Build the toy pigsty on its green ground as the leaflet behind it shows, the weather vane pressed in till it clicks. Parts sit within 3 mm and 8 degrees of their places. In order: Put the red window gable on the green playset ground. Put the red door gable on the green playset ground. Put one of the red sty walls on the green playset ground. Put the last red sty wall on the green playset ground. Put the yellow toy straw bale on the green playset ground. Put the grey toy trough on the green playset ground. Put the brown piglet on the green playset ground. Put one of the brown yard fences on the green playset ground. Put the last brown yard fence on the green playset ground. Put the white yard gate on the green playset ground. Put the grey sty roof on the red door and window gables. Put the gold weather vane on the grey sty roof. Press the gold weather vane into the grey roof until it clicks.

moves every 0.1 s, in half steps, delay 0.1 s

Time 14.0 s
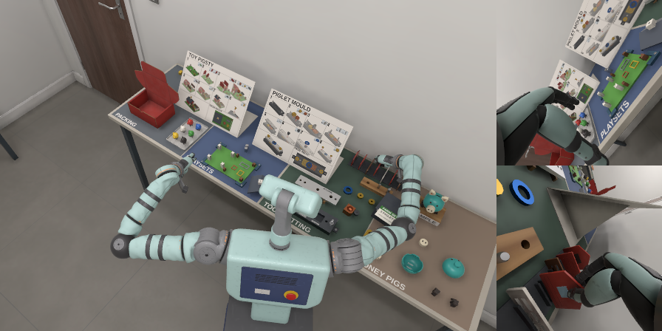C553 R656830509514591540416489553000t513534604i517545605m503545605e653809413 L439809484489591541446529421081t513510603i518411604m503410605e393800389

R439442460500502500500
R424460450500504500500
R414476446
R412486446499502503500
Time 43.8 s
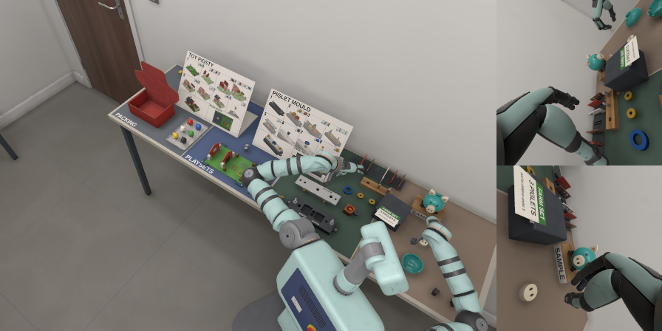C553 R685819416543590500518491598014t513526605i517553605m503553606e677797322 L612809477528591531404529502081t513510603i518411604m503410605e508800464

hold
hold
hold
hold
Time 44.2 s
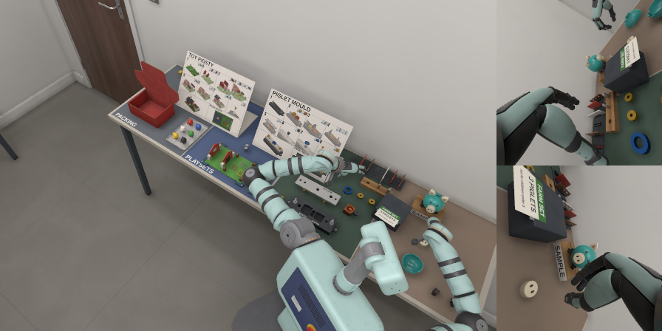C553 R685819417543590500518491598014t513526605i517553605m503553606e677797322 L612809478529591531404529502081t513510603i518411604m503410605e508800464

hold
hold
L499502518502504500500t500499500i500501500m500501500
L505508536502510502500t500494501i500506501m500507500
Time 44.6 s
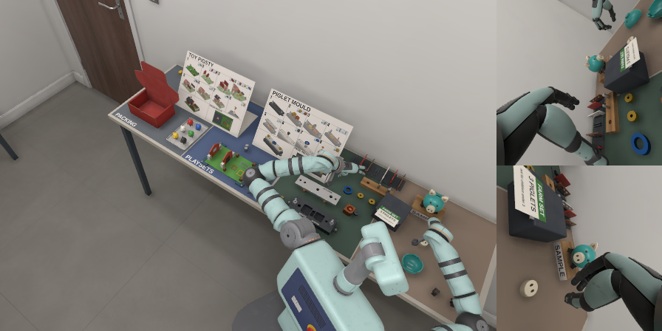C553 R685819416543590500518491598014t513526605i517553605m503553606e677797323 L612809478529591531404529503081t513510603i518411604m503411605e508800464

L512510544502512502500t500489501i500511501m500512500
L520512543504512504500t500485501i500514501m500512500
L531512539504512504500t500487500i500512500m500512500
L537512533504512502500t500489500i500511500m500512500
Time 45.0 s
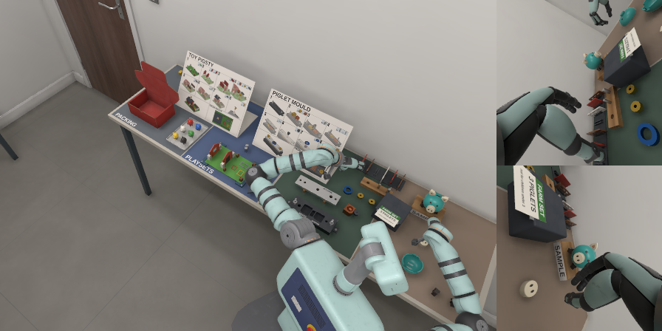C553 R685819416543590500518491598014t513526605i517553605m503553606e677797322 L616812488529591530404527512061t513498605i518424606m503423605e513798467

L541512528504514502500t500488500i500511500m500512500
L545510524504514502500t500487500i500512500m500512500
L547510520504512502500t500489500i500512500m500512500
L547510518504512502500t500490500i500511500m500512500
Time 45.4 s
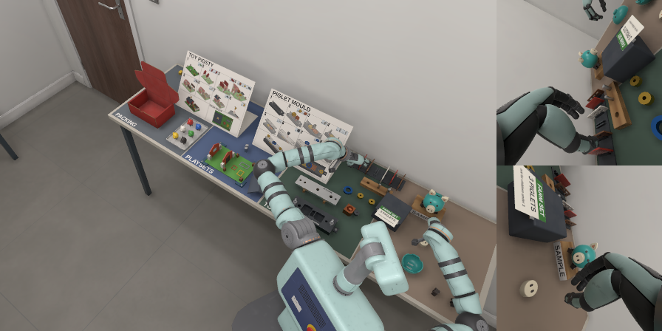C553 R685819416543590500518491598014t513526605i517553605m503553606e677797322 L626816495530591529406524522033t513483605i518438606m503437605e522792471

L547510516504512502500t500494500i500506500m500505500
L550508514504512502500i500504500m500505500
L552508512504514502500t500500499m500501500
L552510508504514502500t501492498i500507498m500504499
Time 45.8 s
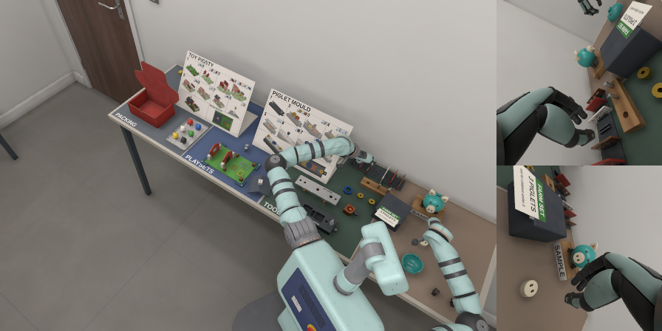C553 R685819416543590500518491598014t513526605i517553605m503553606e677797323 L636819499530591528407521532017t513476605i518447606m504446606e535794475

L552510506504512502500t500498500i500501500m500501500
L554508504504512502500t500495499i500504499m500502499
L554506500504514502500t501489497i500506498m500504499
L552506498506514502500t500501500i500498500m500499500
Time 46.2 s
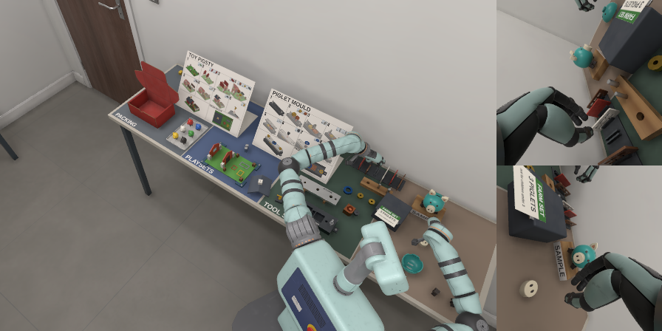C553 R685819416543590500518491598014t513526605i517553605m503553606e677797322 L648822502531591527411518541010t513472604i518451605m504448605e550801476

L552506496506512502500
L554504492504512500500t499507502m500498501
L552506490504512500500
L550508488504512502500
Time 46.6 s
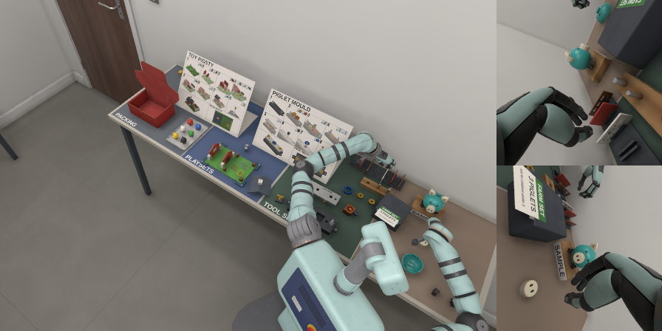C553 R685819416543590500518491598014t513526605i517553605m503553606e677797322 L661824501533591526415516551012t513473604i518448605m503448605e565805475

L549514486504512502500
L544520488506512502500
L532530489504510502500
L518536491504508502500
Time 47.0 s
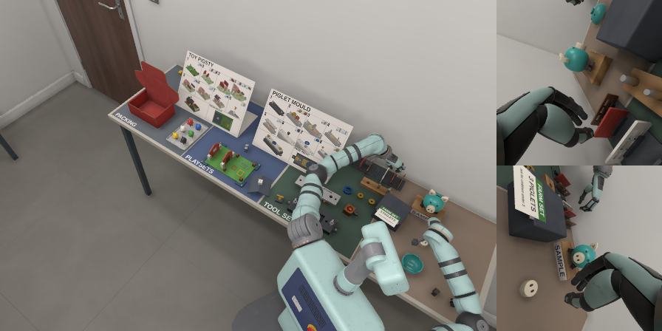C553 R685819416543590500518491598014t513526605i517553605m503553606e677797322 L671829499533591526420512559014t513474604i518448605m504448605e577807472

L508524496502504500500
L500510498
hold
hold
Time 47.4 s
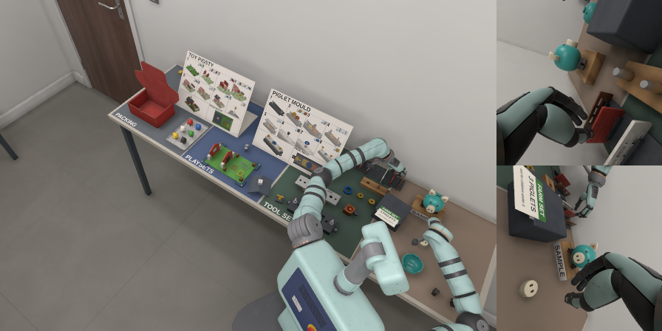C553 R685819416543590500518491598014t513526605i517553605m503553606e677797323 L673834499533591526422511561014t513474604i518448605m504448605e578808471

L498496496
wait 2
L498496498
L498502498502500500500
L498514498
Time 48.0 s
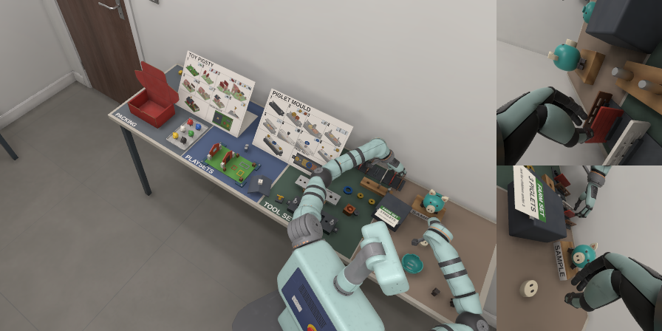C553 R685819416543590500518491598014t513526605i517553605m503553606e677797322 L673835499533591526422511561014t513474604i518448605m504448605e578809471

L498522498502500500500t500495500i500504500m500505500
L498522496
L498514496t500495500i500505500m500506500
Lt500495500i500505500m500506500
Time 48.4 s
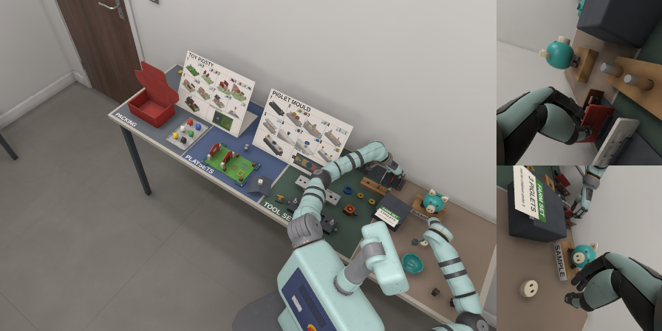C553 R685819416543590500518491598014t513526605i517553605m503553606e677797322 L673840499533590527422510562005t513470604i518452605m504453606e578811470

Lt500496500i500505500m500506500
Lt499500500i500505500m500501499
Lt500495498i500502499m500502498
Lt501488495i499505497m500503497
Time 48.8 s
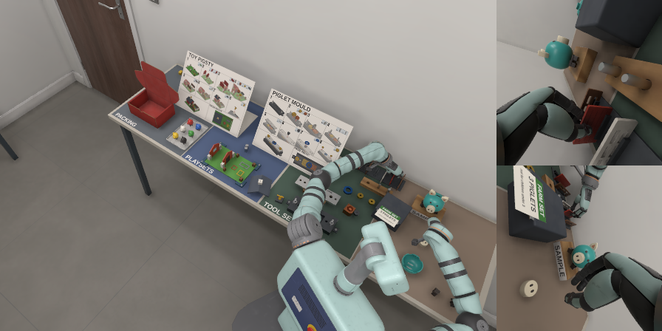C553 R685819416543590500518491598014t513526605i517553605m503553606e677797322 L673840499533590527422510562001t513470605i518456606m503455605e578811470

Lt502481492i499509495m500506497
hold
hold
L498492494t502484494i499510496
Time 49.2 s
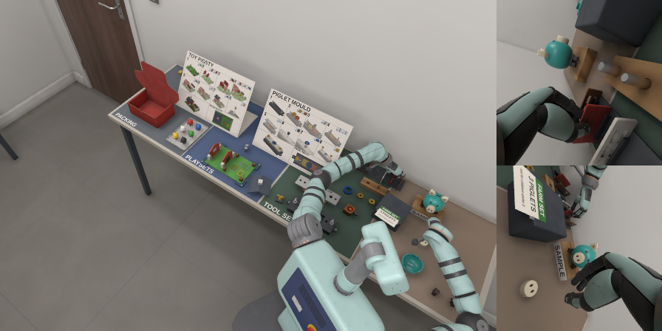C553 R685819416543590500518491598014t513526605i517553605m503553606e677797322 L673840499533590527422510562000t513467604i518455605m503455605e578811470

L498490494
hold
hold
L498496496
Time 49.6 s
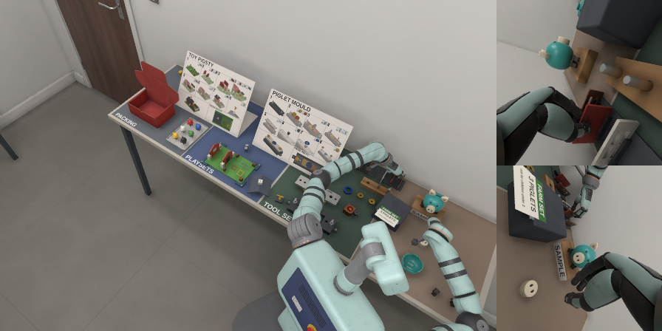C553 R685819416543590500518491598014t513526605i517553605m503553606e677797322 L673839499533590527422510562000t513467604i517455605m503455605e578811470

hold
L498486496
L498464496
L494438490500496500500
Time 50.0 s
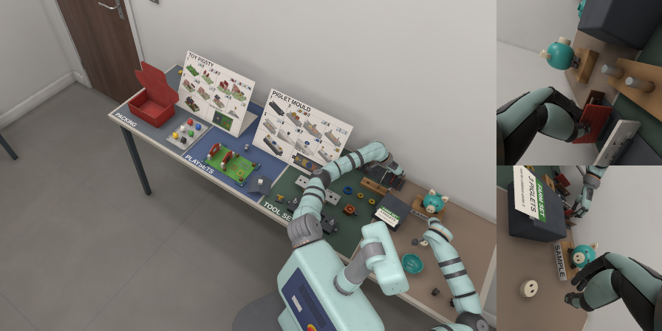C553 R685819416543590500518491598014t513526605i517553605m503553606e677797322 L673836499533590527422510562000t513467604i517455605m503455605e578810471

L487414479500486500500
L479402467500476502500
L472400455498474502500
L468404445498472500500e463444517
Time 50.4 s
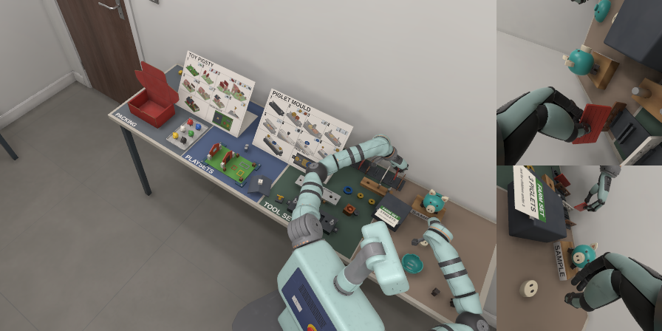C553 R685819416543590500518491598014t513526605i517553605m503553606e677797322 L669817493528591531413509549000t513467604i517455605m503456605e570800474

L464410439498472500500
L462414437498472500500
L460414434498472500500
L460416434498472500500
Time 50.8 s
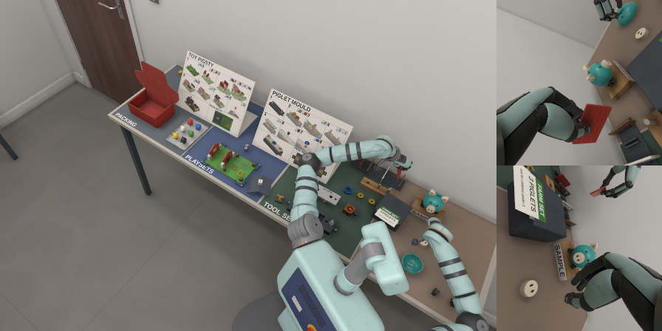C553 R685819416543590500518491598014t513526605i517553605m503553606e677797323 L661798479521591536405510529000t513467604i517455605m503456605e563787476

L462418439500474500500
L468428445500478500500
L476446459500482500500
L485466473500488502500
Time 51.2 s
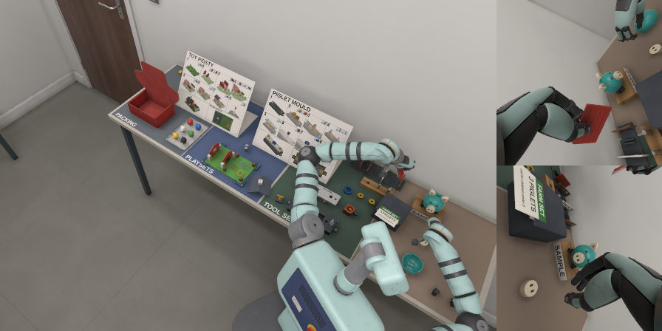C553 R685819416543590500518491598014t513526605i517553605m503553606e677797323 L654784468514591540401511511000t513467604i517455605m503456605e562778476

L492484488
L496494496500500500500
L498496498
hold
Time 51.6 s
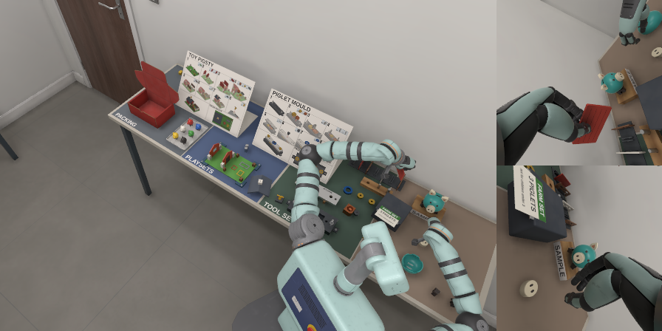C553 R685819416543590500518491598014t513526605i517553605m503553606e677797323 L653782467513591540401510509000t513467604i517455605m503456605e563776475

B500501503
B499504513
B498509527
Lt501484493 B496513541
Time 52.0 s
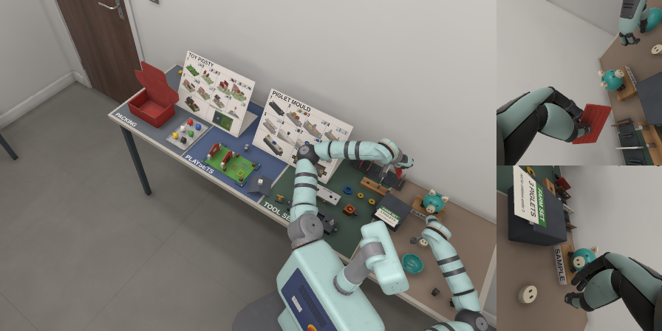C553 R681820422543590502514491599014t513526605i517553605m503553606e676797329 L647782472511590541401510505000t513467604i517455605m503456605e556776477

B495517554
B494520563
B494522568
B493522571
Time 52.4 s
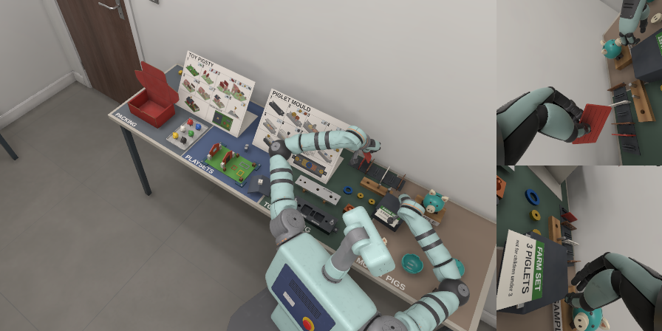C553 R656819451542590510496491600014t513526605i517553605m503553606e669797358 L614782493504591542401510487000t512467604i517455605m503455605e523776481

B493522570
B494520564
B495518555
B496514545
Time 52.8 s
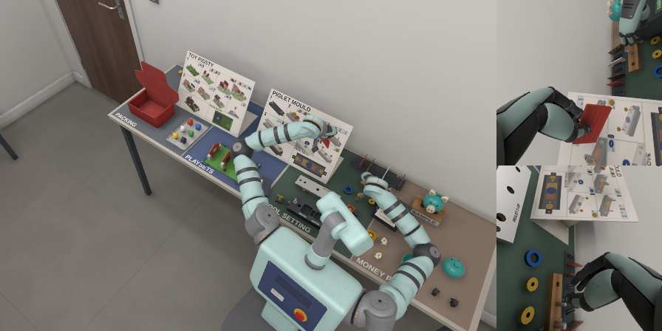C553 R625819476539590518477491597014t513526605i517553605m503553606e656797386 L575782509496591542406511468000t512467604i517455605m503455605e489776479

B497510532
B499505516
B500503508
B501504515
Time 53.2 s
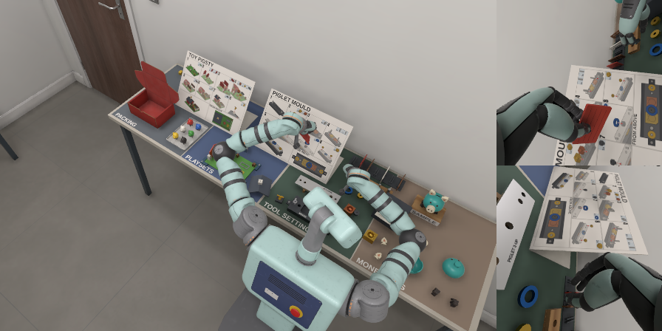C553 R614819482538590520470491595014t513526605i517553605m503553606e650797395 L562782512493591542408510462000t512467604i517455605m503455605e478776477

B502509529
B504514544
B504518555
B504521564
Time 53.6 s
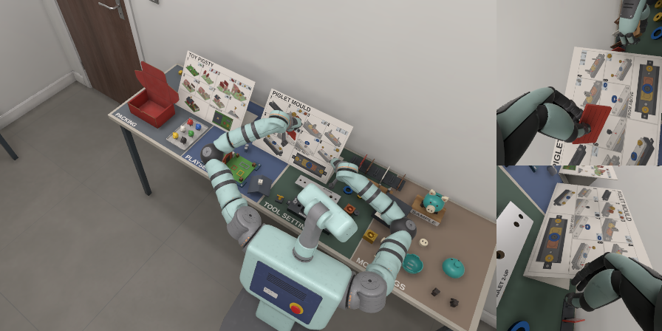C553 R593819495535590525459491591014t513526605i517553605m503553606e640797413 L538782518488591541414510451000t512467604i517455605m503455605e459776473

B504522569
B505523571
B505522569
B504520564
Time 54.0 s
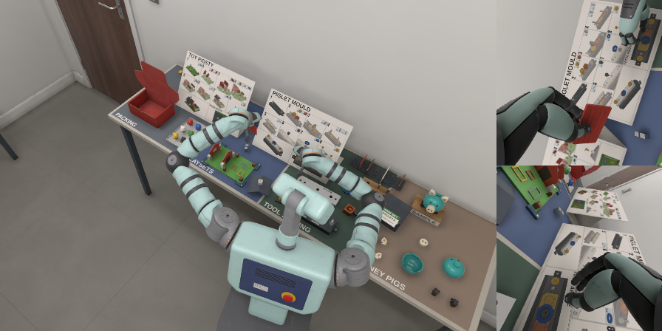C553 R553819511529590532440491580014t513526605i517553605m503553606e617797441 L494782522480591537426510434000t512467604i517455605m503455605e427776461

B503518556
B503515545
B502510531
B501505516
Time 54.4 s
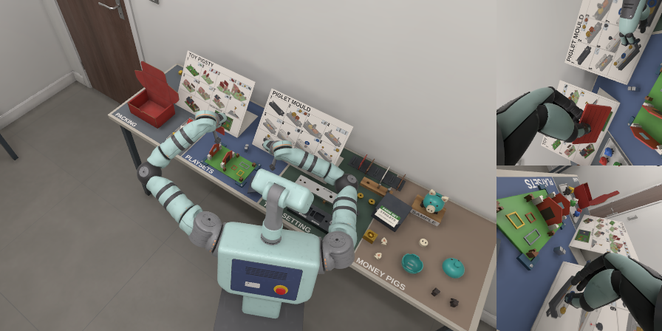C553 R525819517525590535430492571014t513526605i517553605m503553606e599797456 L465783519475591534436511424000t512467604i517455605m503455605e408776449

Lt500485494i500511495
hold
hold
hold
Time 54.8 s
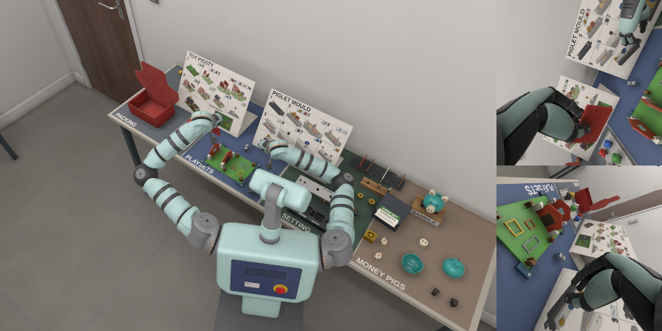C553 R525819517524590536429491570014t513526605i517553605m503553606e598797457 L465782519474591534436510424000t512467604i519456605m503455605e407776449

L496502498
L499518498
L502540499
L502568499
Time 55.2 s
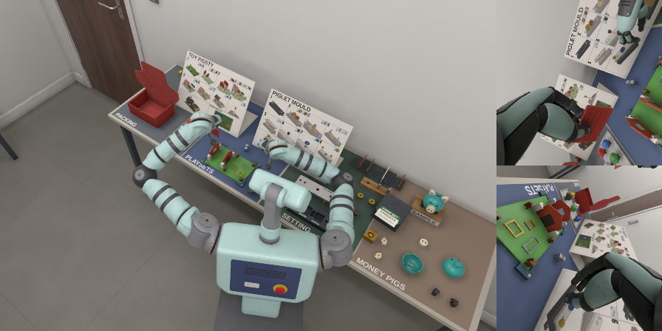C553 R525819517524590536429491570014t513526605i517553605m503553606e597797457 L464787519474591534436510423000t512467604i519456605m503455605e406778448

L500590500
L499602498
L501604497t501484493
L502602496
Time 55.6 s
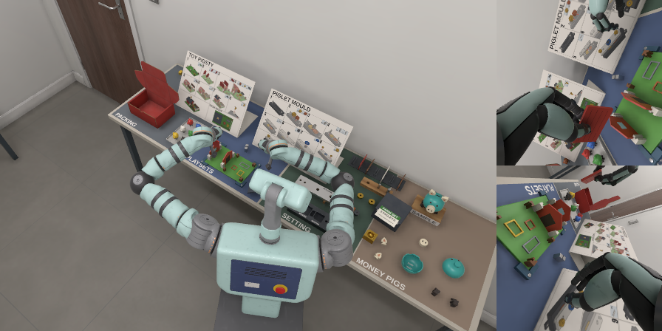C553 R525819517524590536429491570014t513526605i517553605m503553606e597797457 L464810519474591534437510423000t512467604i519456605m503455605e402787445

L502596496
L502578496
L502558496
L501534497
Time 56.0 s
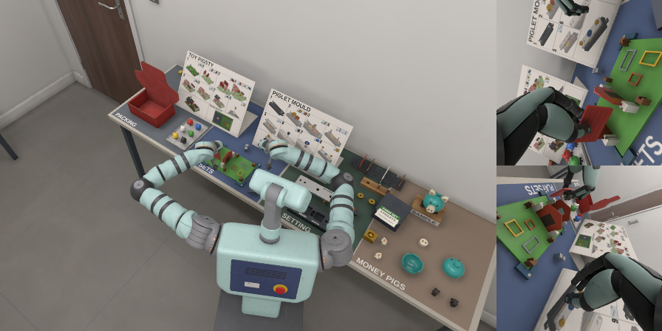C553 R525819517524590536429491570014t513526605i517553605m503553606e597797457 L464828519474591534436510423000t512467604i519456605m503455605e401795443

L501512497
hold
hold
L502496499t502484494m501507497
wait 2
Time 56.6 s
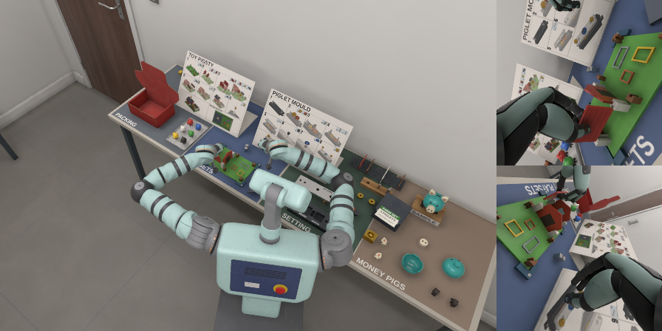C553 R525819517524590536429491570014t513526605i517553605m503553606e597797457 L464830519474591534436510424000t512467604i519456605m503455605e401796443

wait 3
L501496497
hold
hold
L503500501501496502500
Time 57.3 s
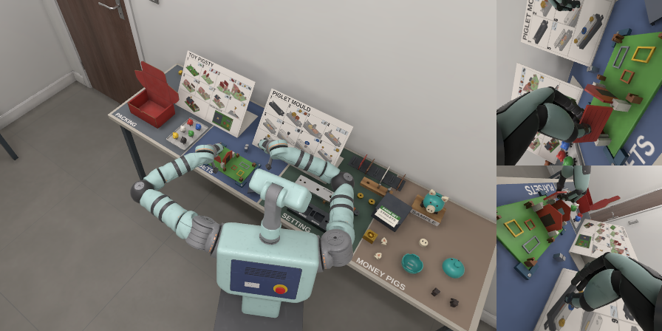C553 R525819517524590536429491570014t513526605i517553605m503553606e597797457 L464830519474591534436510424000t512467604i519456605m503456605e401796443

L505502504503494505500
L508502505503492505500
L508500505503492505500
L504500502
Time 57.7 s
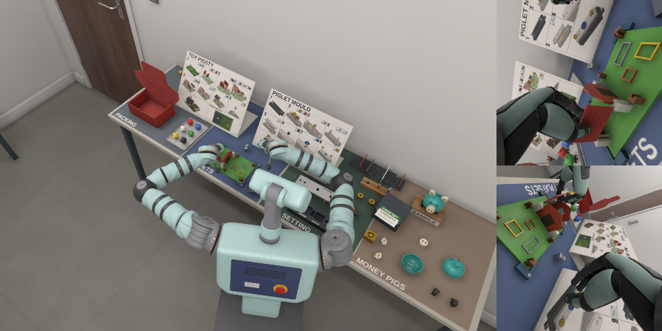C553 R525819517524590536429491570014t513526605i517553605m503553606e597797457 L465831521469589534440510420000t512467604i519456605m503456605e403798446

L502500499t503483493
L502500496
L502500496
L502502499
